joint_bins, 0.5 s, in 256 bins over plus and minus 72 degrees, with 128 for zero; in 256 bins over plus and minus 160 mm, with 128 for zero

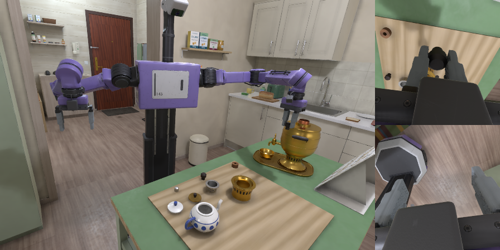R joints 142 115 54 132 -36 -148 82, 320 -430 283, 0 0 -100, 0 -100 0, 94. L joints 111 77 74 89 -47 -115 158, 495 479 299, 0 0 -100, 95 30 0, 27. Torso joints 840. Base. Camera 1149 -284 578, -88 34 -34, 34 94 6

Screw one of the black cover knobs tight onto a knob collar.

128 128 128 128 128 128 128 255 133 131 134 102 133 109 139 0 128 128 128 128
